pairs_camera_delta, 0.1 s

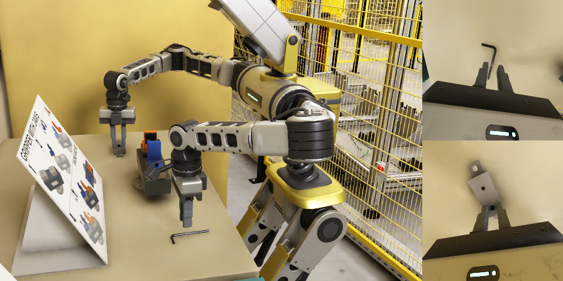R -305 7 1575, -3 93 36, 100 0 6, 19. L -59 183 1109, -3 93 36, -28 -35 90, 20. Base. Camera 611, 3 -93 -36

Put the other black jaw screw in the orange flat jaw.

R: position x=+0 y=+0 z=+0 grip=-19 | L: position x=+0 y=+0 z=+0
